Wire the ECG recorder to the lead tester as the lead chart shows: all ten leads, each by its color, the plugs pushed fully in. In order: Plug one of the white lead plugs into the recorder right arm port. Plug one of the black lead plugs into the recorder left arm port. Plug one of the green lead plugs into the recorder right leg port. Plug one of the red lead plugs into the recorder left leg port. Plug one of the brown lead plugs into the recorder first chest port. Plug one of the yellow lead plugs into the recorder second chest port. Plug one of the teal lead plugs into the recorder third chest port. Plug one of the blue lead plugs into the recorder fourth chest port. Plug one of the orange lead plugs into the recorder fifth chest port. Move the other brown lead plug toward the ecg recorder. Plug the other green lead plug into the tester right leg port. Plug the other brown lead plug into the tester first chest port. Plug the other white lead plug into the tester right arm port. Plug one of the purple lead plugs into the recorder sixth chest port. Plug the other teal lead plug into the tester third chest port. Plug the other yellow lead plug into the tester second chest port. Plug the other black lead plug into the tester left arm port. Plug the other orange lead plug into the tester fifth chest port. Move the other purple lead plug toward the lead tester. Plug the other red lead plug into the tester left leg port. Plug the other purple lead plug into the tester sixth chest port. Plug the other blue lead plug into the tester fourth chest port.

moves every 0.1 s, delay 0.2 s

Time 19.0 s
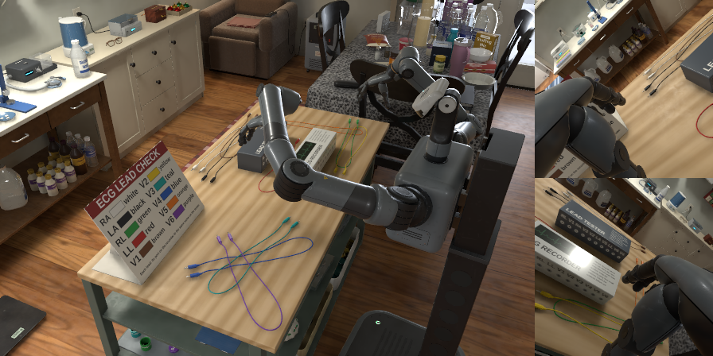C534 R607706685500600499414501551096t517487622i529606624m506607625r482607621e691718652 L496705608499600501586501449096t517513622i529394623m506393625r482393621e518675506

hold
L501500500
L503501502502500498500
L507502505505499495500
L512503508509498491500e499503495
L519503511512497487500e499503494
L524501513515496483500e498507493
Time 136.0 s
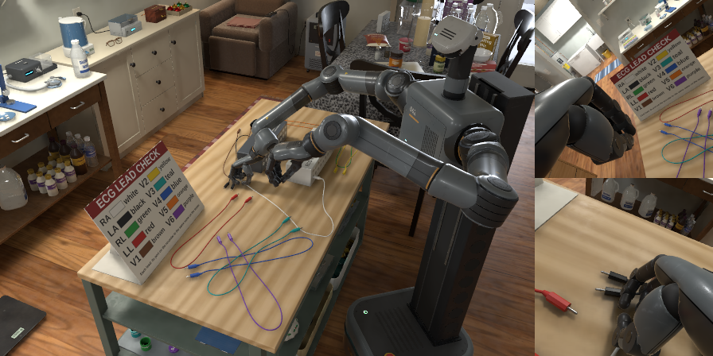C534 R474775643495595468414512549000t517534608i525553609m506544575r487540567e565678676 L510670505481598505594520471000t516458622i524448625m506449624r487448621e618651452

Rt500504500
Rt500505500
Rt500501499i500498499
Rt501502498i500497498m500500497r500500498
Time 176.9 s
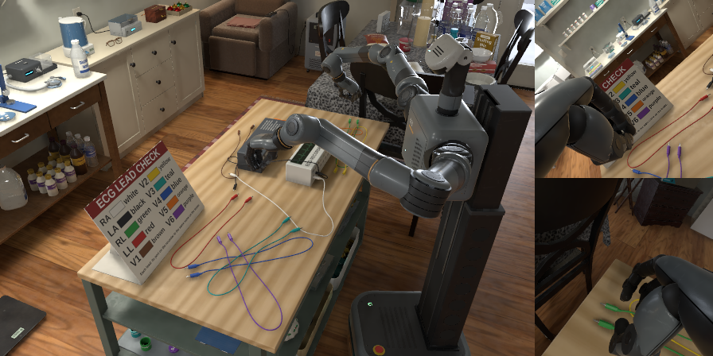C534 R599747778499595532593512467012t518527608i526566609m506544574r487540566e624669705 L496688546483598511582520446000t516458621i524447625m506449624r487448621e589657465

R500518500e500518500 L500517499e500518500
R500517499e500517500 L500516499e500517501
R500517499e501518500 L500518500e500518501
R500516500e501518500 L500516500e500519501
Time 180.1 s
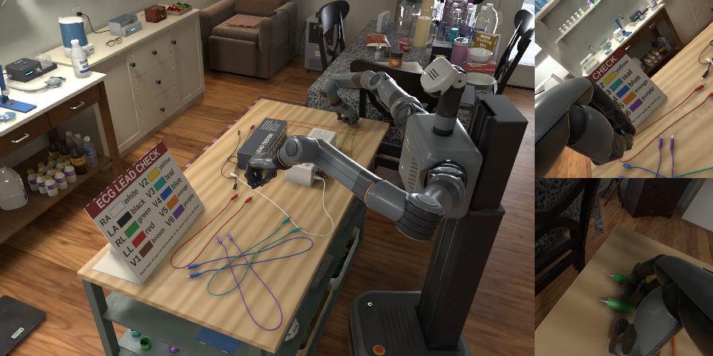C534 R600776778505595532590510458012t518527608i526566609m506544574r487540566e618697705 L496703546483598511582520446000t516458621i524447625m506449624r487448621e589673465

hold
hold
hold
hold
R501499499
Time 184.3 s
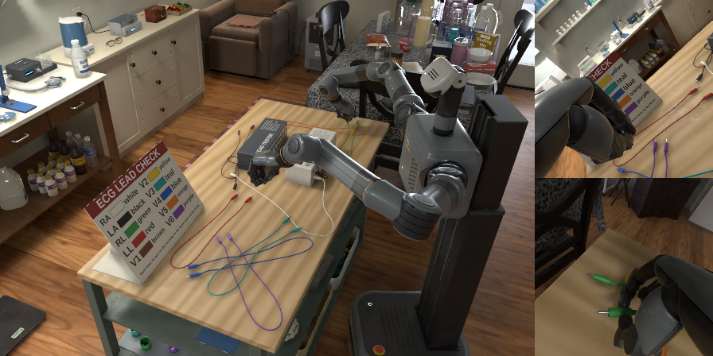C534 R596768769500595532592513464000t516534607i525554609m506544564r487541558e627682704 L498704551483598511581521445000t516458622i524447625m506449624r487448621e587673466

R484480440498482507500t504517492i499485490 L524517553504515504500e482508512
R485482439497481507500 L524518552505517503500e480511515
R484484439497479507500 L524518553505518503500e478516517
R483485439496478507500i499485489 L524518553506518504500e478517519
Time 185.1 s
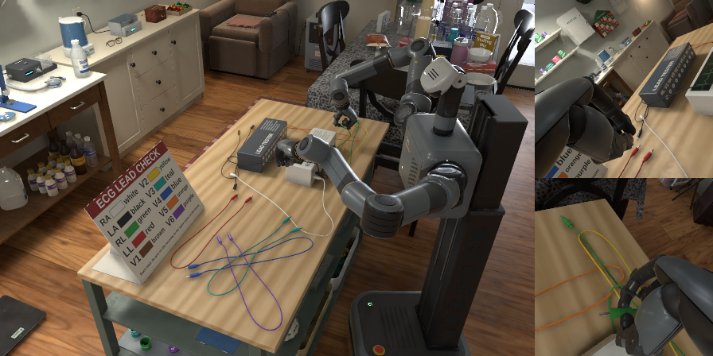C534 R582751716465592518593532518000t514536607i525554609m506545563r486543556e649657691 L519719599482593531545536418000t516458622i524447625m506449624r487448621e569683480

R482491439494479506500e504503500 L522522552507518502500
R482493439494480505500 L521524551506517501500
R481496439494481504500 L521526550506516501500
R482501440494483503500 L519529548506514500500
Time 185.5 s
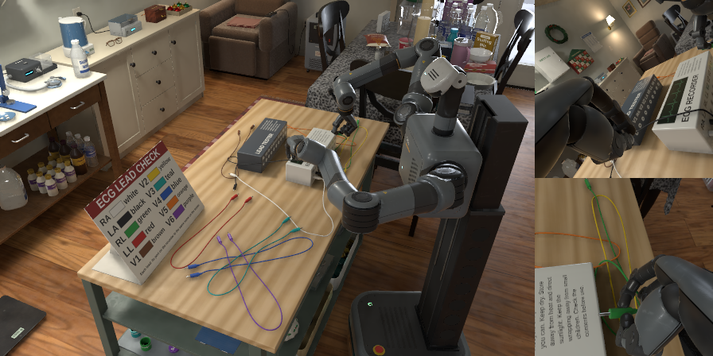C534 R574746689454589499580542543000t514536607i525554609m506545563r486543556e653657689 L529728623490590543520544412000t516458622i524447625m506449624r487448621e560691494

R483508445494485503500 L516530542505512500500
R487518459495489502500t506513493i499486490 L512527532503509501500
R493522475497493502500t506514493i499485490 L507521521502505501500
R497513488t506513493i499486490 L502511509501502500500e500497514
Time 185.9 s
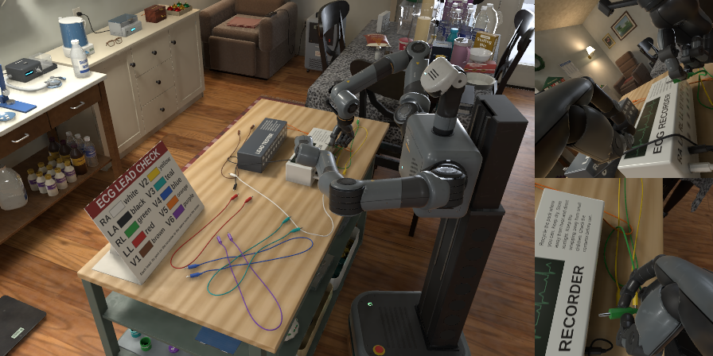C534 R567747662453586480564549559000t514536607i525554609m506545563r486543556e643663696 L538740644500586551500551414000t516458622i524447625m506449624r487448621e554691514

R500504495499499500500t507515492i499485489 L500503501e500501503
Rt506513494i499487491 Le500500499
Rt505508496i499490494m500500499r500501499
Rt505506497i499492495
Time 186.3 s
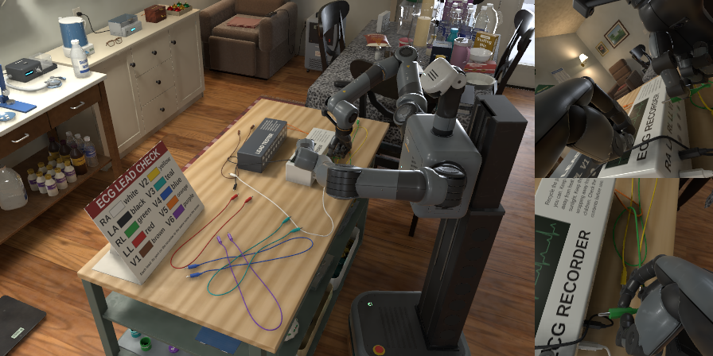C534 R565753655453584474560552561000t514535607i525554609m506545563r486543556e636668699 L540746650503585552496552415000t516458622i524447625m506449624r487448621e554688522

R500500501
hold
R500499500m500500501r500499501
hold
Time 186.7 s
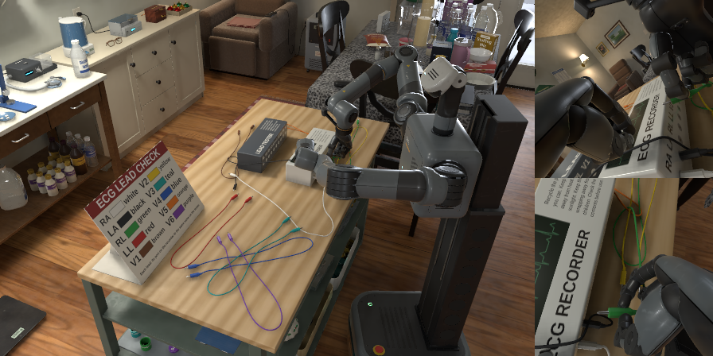C534 R565753656453584474560552561000t516534608i525554609m506545563r486544556e636668699 L540746650502585552496552415000t516458622i524447625m506449624r487448621e554688522

hold
hold
hold
hold
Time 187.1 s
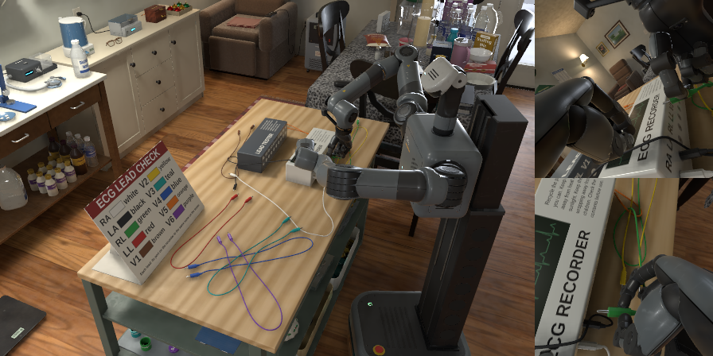C534 R565753656453584474560552561000t516534608i525554609m506545563r486543556e636667699 L540746650502585552496552415000t516458622i524447625m506449624r487448621e554688522

hold
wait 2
R500508500499501499500 L501504500
R499516500498502498500 L501508499499501499500
R498519500498502498500 L500511499
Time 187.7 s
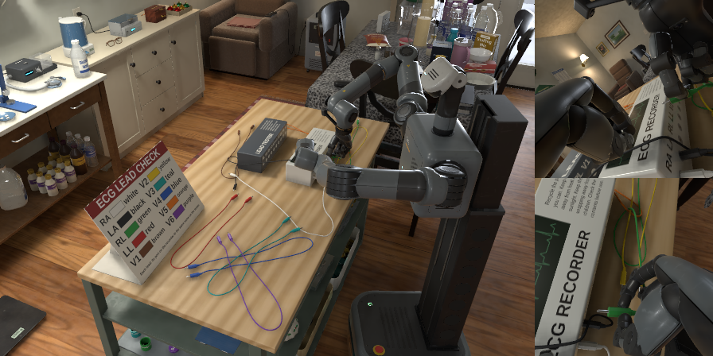C534 R565753656453584474560552561000t517534608i525554609m506545564r486543556e636667699 L540746650502585552496552415000t516458622i524447625m506449624r487448621e554688522

R499519501498502498500 L499510500
R499517500498502497500 L500511500
R499515499498502497500 L500509499
R499514500498502498500 L500507498t501500500i500504499m500502499r500504500
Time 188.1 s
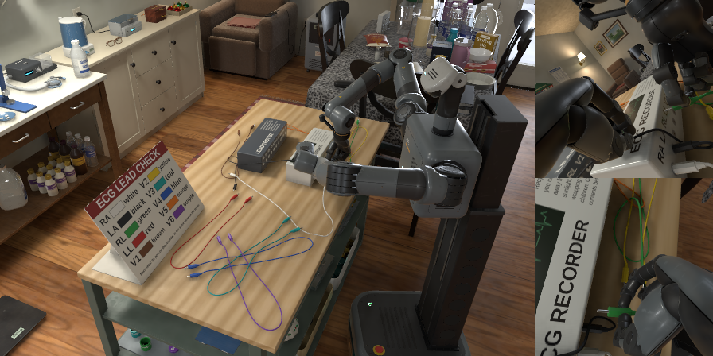C534 R564760656455585473563552558000t517534608i525554609m506545564r486543556e632671701 L540750650504586551496551414000t516458622i524447625m506449624r487448621e554687524

R499513501498502498500 L500507499t502491497i499511496m500505498
R498511501498502497500 Lt503482492i499518493m500509496
R497509501498502498500 Lt504477489i498521491m500510495
R497507501498501499500
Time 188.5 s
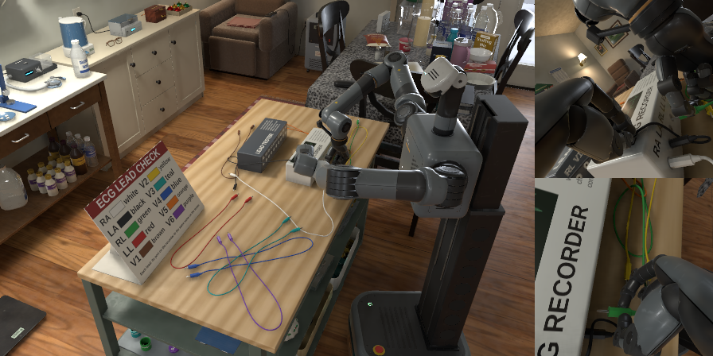C534 R564767656458586471567551554000t517534608i525554609m506545564r486543556e628675703 L540752649503585552496552415000t516455621i524447625m506449625r487451621e554689524

R497505502 L500505501t504482492i499518492m500508496
R497503502 Lt503487495i499515494m500507497
R496501502 Lt503492498i499512496m500505498
R495500503 Lt502497500i499509497m500504499
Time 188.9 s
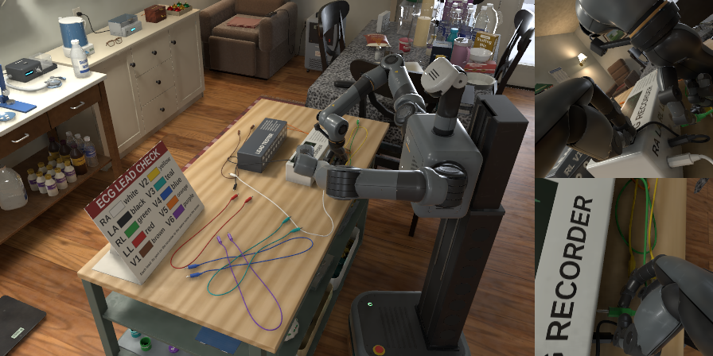C534 R563770656459586470569551552000t517534608i525554609m506545564r486543556e626678703 L540752649503585552496552415000t516453621i524448625m506450625r487452621e554689524

R495500503 Lt502498500m500504498
Lt502496499
Lt502495498i499510496
R499500500 Lt502494498
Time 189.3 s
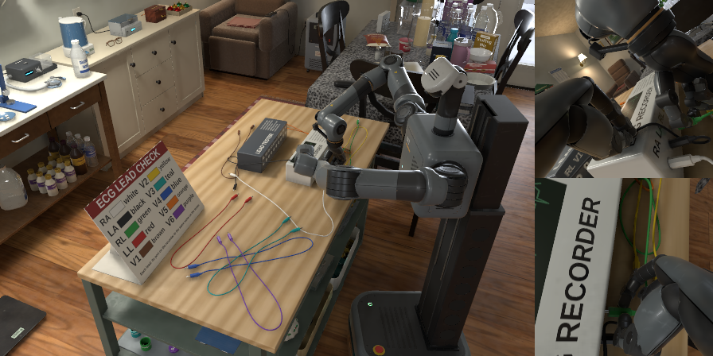C534 R561770657459586470569551552000t517534608i525554609m506545564r486543556e625679703 L540752649503585552496552415000t516454622i524448625m506449626r487452621e554689524

Lt502493498i499511496m500505498
Lt502492497i499512495m500505497
Li499513495m500506497
R499501501 Lt503491497i499514495
